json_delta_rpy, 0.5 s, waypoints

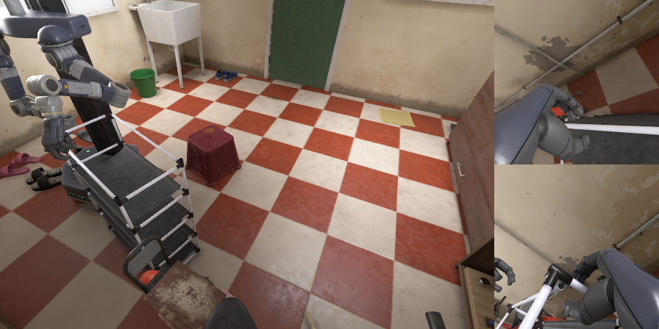R 325 253 696, 39 92 0, 92 -39 1, 34, tips 16 22 124, 23 71 126, 6 72 126, -10 40 66, -21 39 60. L 440 487 809, -26 12 -96, -96 -12 25, 31, tips 15 -24 124, 24 -70 125, 6 -70 125, -10 -40 66, -21 -39 60. Base. Camera 935 1320 1392, -71 -20 -67, -29 96 1

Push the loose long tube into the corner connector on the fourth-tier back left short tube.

{"right": {"position": {"x": 1.9, "y": 3.5, "z": -0.4}, "thumb": {"thumb_x": -0.2, "thumb_y": -0.4, "thumb_z": 0.0}, "middle": {"middle_x": 0.0, "middle_y": 0.1, "middle_z": 0.0}, "ring": {"ring_x": -0.1, "ring_y": 0.2, "ring_z": -0.5}, "little": {"little_x": 0.2, "little_y": 0.0, "little_z": -0.8}}, "left": {"position": {"x": -33.4, "y": -87.7, "z": -3.3}, "rotation": {"roll": -5.4, "pitch": 9.4, "yaw": -19.2}, "grip": 0.33, "thumb": {"thumb_x": 0.1, "thumb_y": 0.7, "thumb_z": 0.1}, "index": {"index_x": 0.0, "index_y": -0.5, "index_z": 0.1}, "middle": {"middle_x": 0.1, "middle_y": -0.5, "middle_z": -0.1}, "ring": {"ring_x": 0.0, "ring_y": 0.0, "ring_z": 0.2}, "little": {"little_x": 0.2, "little_y": 0.0, "little_z": 0.4}}}
